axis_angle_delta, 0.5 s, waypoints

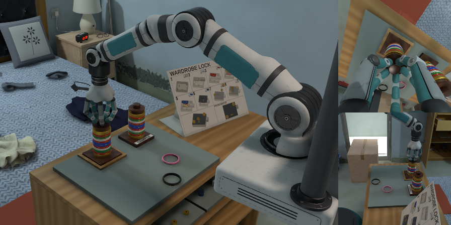R 751 3 185, 0 0 -100, -49 -87 0, 26, tips 0 -22 145, 19 -9 146, 14 15 146, -10 19 146, -22 -3 146. Base. Camera -166 942 908, 49 -74 -47, -82 -57 5

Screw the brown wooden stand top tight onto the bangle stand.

position: 0.0 0.0 0.2; rotation: 0.00 0.02 -1.00 2.3; gripper: 2.9; thumb: 0.0 -0.2 0.0; index: 0.2 0.0 0.1; middle: 0.0 0.3 0.1; ring: -0.3 0.0 0.1; little: 0.0 -0.4 0.0
base: 0.0 0.0 0.0
